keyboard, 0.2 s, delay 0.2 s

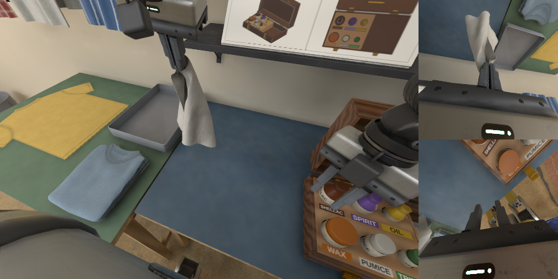R 224 296 128, -14 99 -9, 54 0 -84, 30. L -60 130 317, 2 92 39, -95 -10 30, 2. Base. Head 20 48. Camera 496, 0 74 67, 100 0 0

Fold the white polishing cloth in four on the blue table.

L> d2 w3 q8 l3 x2
